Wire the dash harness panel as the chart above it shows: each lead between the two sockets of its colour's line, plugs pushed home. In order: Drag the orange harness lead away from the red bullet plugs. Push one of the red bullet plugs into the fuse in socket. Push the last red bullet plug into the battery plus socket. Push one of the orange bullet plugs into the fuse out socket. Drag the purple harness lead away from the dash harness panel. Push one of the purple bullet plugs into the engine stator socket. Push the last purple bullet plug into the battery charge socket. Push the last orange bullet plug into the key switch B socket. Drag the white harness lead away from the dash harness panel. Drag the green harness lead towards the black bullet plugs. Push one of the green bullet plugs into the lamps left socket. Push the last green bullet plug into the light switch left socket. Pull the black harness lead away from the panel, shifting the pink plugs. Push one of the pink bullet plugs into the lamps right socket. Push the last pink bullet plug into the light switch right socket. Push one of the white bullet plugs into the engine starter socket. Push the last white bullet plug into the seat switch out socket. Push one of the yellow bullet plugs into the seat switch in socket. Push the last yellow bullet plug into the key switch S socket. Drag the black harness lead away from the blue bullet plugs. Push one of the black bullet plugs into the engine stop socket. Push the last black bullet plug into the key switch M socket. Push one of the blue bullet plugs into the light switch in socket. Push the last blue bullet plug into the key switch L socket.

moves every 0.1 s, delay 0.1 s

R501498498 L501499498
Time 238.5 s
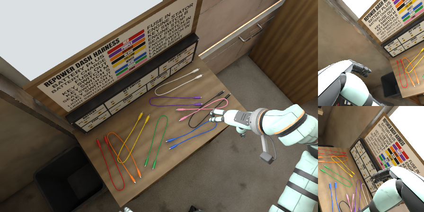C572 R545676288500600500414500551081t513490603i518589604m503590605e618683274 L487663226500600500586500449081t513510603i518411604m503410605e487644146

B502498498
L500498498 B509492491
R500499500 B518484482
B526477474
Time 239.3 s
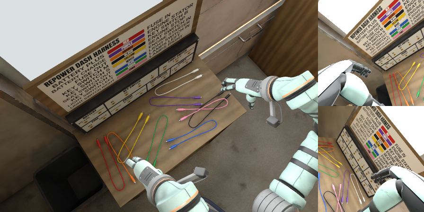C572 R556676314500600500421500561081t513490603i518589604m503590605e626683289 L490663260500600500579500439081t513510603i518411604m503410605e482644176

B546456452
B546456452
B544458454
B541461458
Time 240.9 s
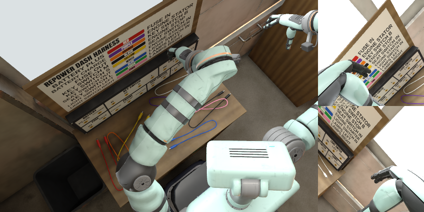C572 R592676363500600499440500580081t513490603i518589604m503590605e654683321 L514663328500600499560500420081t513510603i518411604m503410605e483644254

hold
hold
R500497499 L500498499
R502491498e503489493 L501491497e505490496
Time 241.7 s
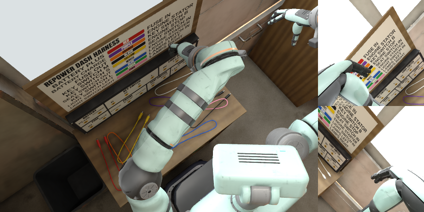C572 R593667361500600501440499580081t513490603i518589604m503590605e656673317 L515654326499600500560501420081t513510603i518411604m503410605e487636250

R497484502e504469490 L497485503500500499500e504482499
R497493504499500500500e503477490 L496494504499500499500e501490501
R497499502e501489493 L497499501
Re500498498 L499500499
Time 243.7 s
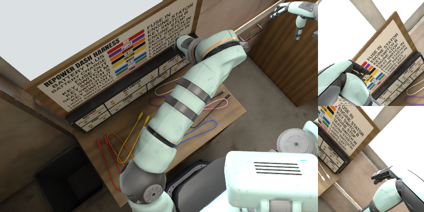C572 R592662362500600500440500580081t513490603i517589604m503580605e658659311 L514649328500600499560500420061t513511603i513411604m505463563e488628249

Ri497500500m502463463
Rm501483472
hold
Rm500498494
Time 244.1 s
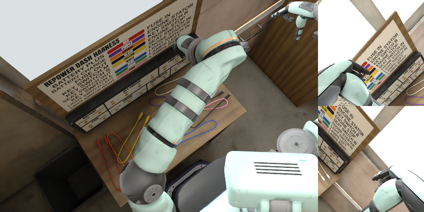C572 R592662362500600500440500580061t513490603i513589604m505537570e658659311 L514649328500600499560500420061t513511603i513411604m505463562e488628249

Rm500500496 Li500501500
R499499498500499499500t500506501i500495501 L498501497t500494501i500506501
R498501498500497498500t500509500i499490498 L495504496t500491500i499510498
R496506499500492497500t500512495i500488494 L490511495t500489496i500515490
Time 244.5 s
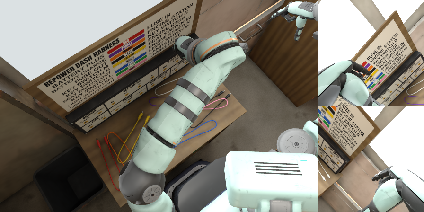C572 R592662362501600499439501579056t513492604i513586605m505537563e657659312 L514650327500600500560500420056t513508604i513415605m505463562e488628249

R494513500500487495500t500513489i500487487 L484520493499500501500t500487489i500513487
R492519501500482493500t500511487i500489488 L477531491499501501500t500488487i500510489
R490525501500477491500t500511491i500490493 L471540489499501501500t500490490i500509495
R489529501501474490500t501511495i501490498 L468545487499501502500t501489495i501510499
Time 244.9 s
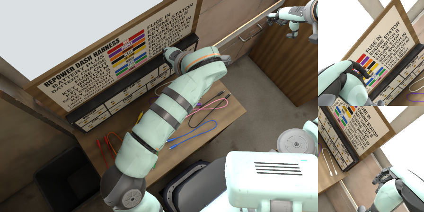C572 R589670363510600501423507563032t513508594i513568592m505537563e657660313 L506661325498600499559500419032t513492594i513432592m505463562e478630246

R489530501503473490500t501510498i502489500 L467547486498501502500t501490498i502511500
R489529501504473490500t501510499i501495500 L468548486498500502500t501489500i501505500
R490529500504473491500i501495500 L468548486498500502500t500495500i500501500
R490529500505472492500t499497500i500499499m500500499 L467548487498501502500t499502500i500502499m500500499
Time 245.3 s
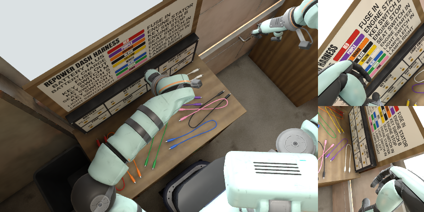C572 R585684365523597512406519528015t514520590i514559592m505537563e655662317 L491683319495600497558501419015t514480591i515442592m505463562e463638242

R490529501506472492500t499498499i500495498m501500497 L467548487t500505500i500502500m501500500
R490529501507473492500t500499500i500498500m501500500 L466548487499500501500t500499500m501500500
R489529500507473493500t501503500i500499501m500500501 L467548486498501502500m500500501
R490528500508473494500t501504500 L467548486498501502500t501495500
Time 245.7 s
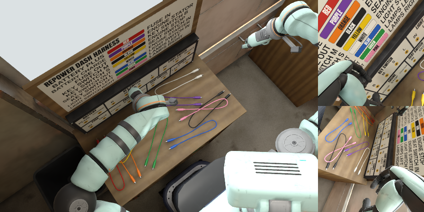C572 R581696366526592528404528494014t513519590i515555591m505537561e653664321 L478702315493600496558500418016t514482591i514444592m506463562e450649237

R490528500508473495500t500501500i500498500 L467548487499501502500t500499499i500502499m499500500
R491528500508473496500t500503499i500495498m500500498 L468548487499501502500t501497498i501505498m500500498
R491528500509473497500t500501500i500499500m501500500 L468548487499500502500t500500499i500501499m500500499
R491527500509473497500i500502500m500500501 L467548486499500502500t500497499i500502499m500500499
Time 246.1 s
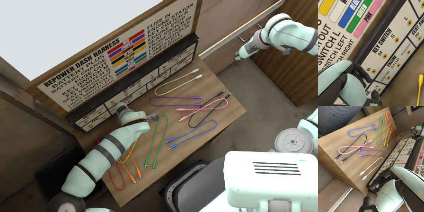C572 R576709367517586548417538460011t514522590i515554591m505537562e651667324 L463725309490599493556500417011t514478590i515446591m505463562e440662232

R492525500508475498500m500500501 L467548486499501502500t500500501i499497501m500500501
R492523499507478499500 L468547487499501502500
R493520500506482500500 L471546488
R495515500504489500500 L478541491500501502500
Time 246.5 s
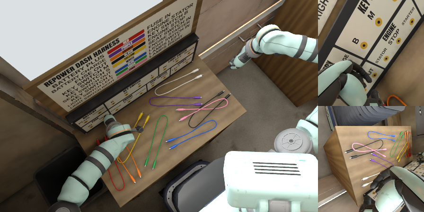C572 R571722369496578562440548436011t514523590i515556591m505537562e650670326 L447749303487599491555499417010t514477590i514444591m505463562e435676226

R497511499502494500500 L486534494
R498506499 L492525496
L497516498
L500511499
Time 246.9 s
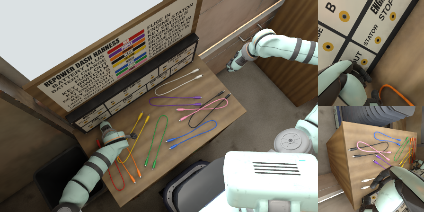C572 R570727369491577564446550432011t514523590i515556591m505537562e650672328 L441763301486599491555500416011t514477591i514444591m505463562e433686224

L501510499
L500508499
L500506499
L500503499
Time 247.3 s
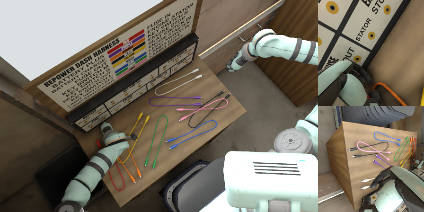C572 R570727369491577564446550432011t514523590i515556591m505537562e650672328 L441768301486599491555500416011t514477591i514444591m505463562e433689225

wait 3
Li500500501
R500498498
R500497498
hold
hold
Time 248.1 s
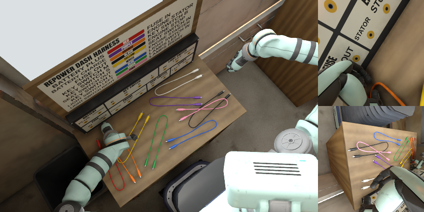C572 R570727369491577564445550432011t514523590i515556591m505537562e650672328 L441768302486599491555501416011t514477591i514444591m505463562e433690225

Lt500499500i500500501
Lt500495500i500505501
hold
hold
Li500505500
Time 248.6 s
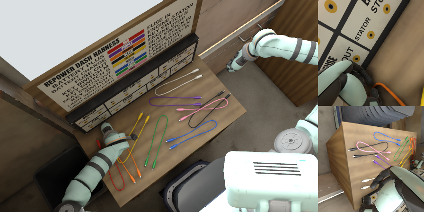C572 R570727369491577564445549432011t514523590i515556591m505537562e650672328 L441768302485599491555501416005t514473591i515448592m505463562e433690225

Lt500499500i500505500
Lt500499500i500505500
Lt500498500i500505500
Lt500497500i500504500
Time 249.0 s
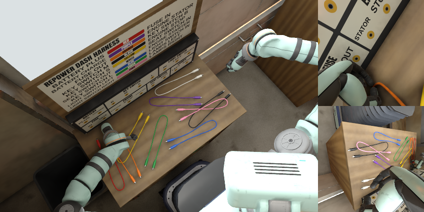C572 R570726369491577564445549432011t514523590i515556591m505537562e650672328 L441768302486599491555501416001t514472591i515453591m505463562e433690225

Lt500496500i500504500
Lt500496500i500504500
Lt500496500
Lt500496500i500504499
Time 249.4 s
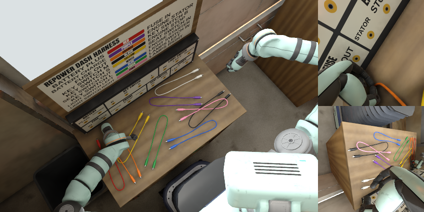C572 R570726369491577564445550432011t514523590i515556591m505537562e650672328 L441768302486599491555500416000t514469591i516456592m505463562e433690225

Lt501495500i501505499
Lt500498499i500502499
Lt501495497i501505497m500500499
Lt501492495i501508495m500500497
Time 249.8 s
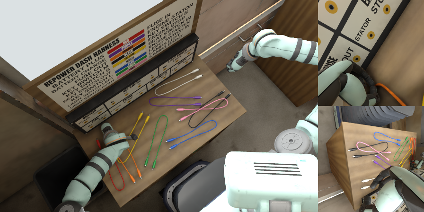C572 R570726369491577564445549432011t514523590i515556591m505537562e650672328 L441768302486599491555500416000t514468592i516457592m505463562e433690225

Li502508495
Lt501491495m500500497
Lm500500497
hold
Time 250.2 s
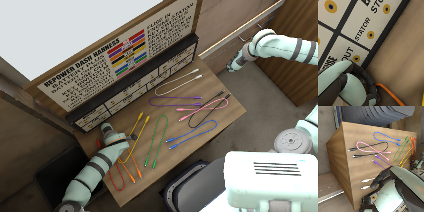C572 R570726369491577564445549432011t514523590i515556591m505537562e650672328 L441768302486599491555500416000t514468591i516457592m505463559e433690225

Lm500500497
hold
L500498498m500500498
L500495498m500500498
L501490498m500500498
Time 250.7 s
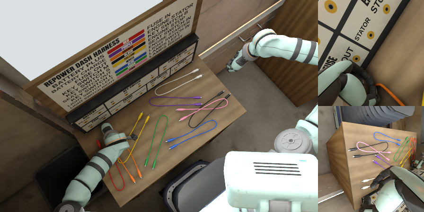C572 R570727369491577564445549432011t514523590i515556591m505537562e650672328 L441768301486599491555500416000t514468591i516457592m505463555e433690225

L502485497t501492496i501507496
L503481495t501495497i501505497m500499499e500486498
L504478493i500504498m500499500
L505473492m500500501
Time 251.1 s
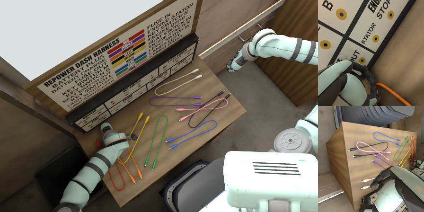C572 R570726369491577564446550432011t514523590i515556591m505537562e650672327 L442763300486599491555501416000t516468591i519457592m505463554e433686223

L506468491
L507465488
L509463486t501494497i501505497
L510460486499499500500i501506497m500499499
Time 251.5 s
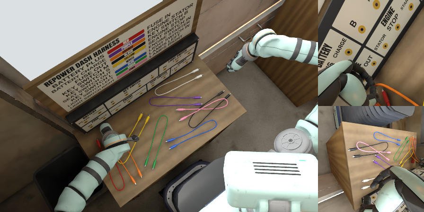C572 R570726369491577564445549432011t514523590i515556591m505537562e650672327 L444752297486599491555501416000t515468591i516457592m505463554e432677218

L510458486t501493496i501507496
L510458485t500492496
L509458486i500508495m500500499
L508459488t500491495
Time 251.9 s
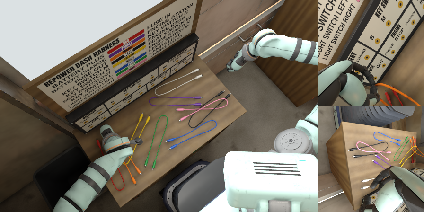C572 R570726369491577564445549432011t514523590i515556591m505537562e650672328 L449732291485599491555501417000t516468591i518457592m505462554e433668211

L507460490
L506462491e507481490
L505464493499500500500e507482492
L503468495
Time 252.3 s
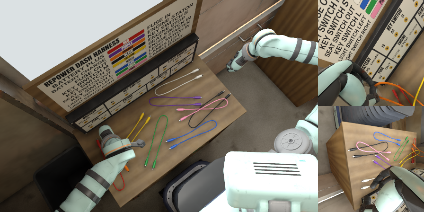C572 R570727369491577564445549432011t514523590i515556591m505537562e650672328 L452715286485599491555500417000t514468591i516457592m505462553e436659205

L502473496t502493496i502507495
L501478497t501495497i501505496
L501482498t501496498i501504497m500500501
L500486499m500500502
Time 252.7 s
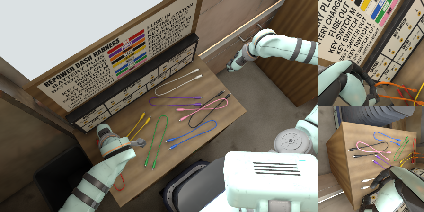C572 R570726369491577564445549432011t514523590i515556591m505537562e650672328 L453704285485598490555500416000t514468591i516457592m506462553e438654202

L500490499
L500494499
hold
hold
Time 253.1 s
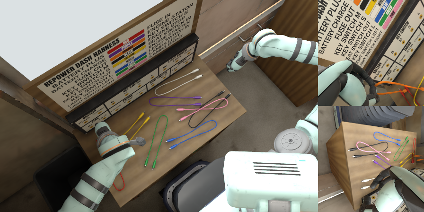C572 R570726369491577564446550432011t514523590i515556591m505537562e650672328 L453699285485598490555500417000t514468591i516457592m506462555e439653202

hold
L501498498m500501501
hold
hold
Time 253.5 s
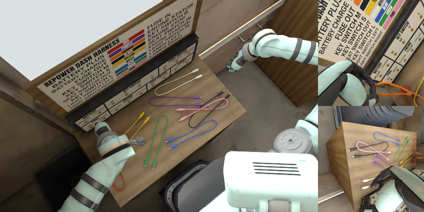C572 R570726369491577564446550432011t514523590i515556591m505537562e650672328 L453699285485598490555500417000t514468591i516457592m506463555e439653202

L500499499
hold
hold
hold
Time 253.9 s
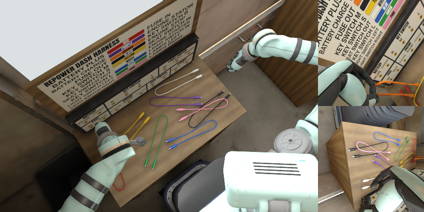C572 R570726369491577564445550432011t514523590i515556591m505537562e650672328 L453699285485598490555500417000t514468591i516457592m506463555e439653202

hold
hold
hold
hold
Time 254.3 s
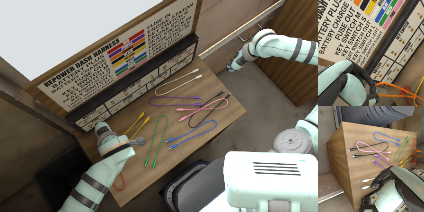C572 R570726369491577564446550432011t514523590i515556591m505537562e650672328 L453699285485598490555500417000t514468591i516457592m506463555e439653202

hold
hold
hold
hold
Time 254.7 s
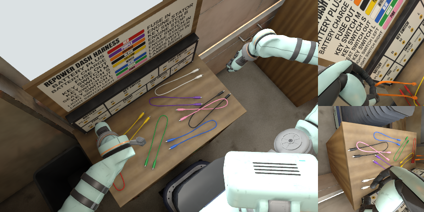C572 R570726369491577564446550432011t514523590i515556591m505537562e650672328 L453699285485598490555500417000t514468591i516457592m506463555e439653202

hold
hold
hold
hold
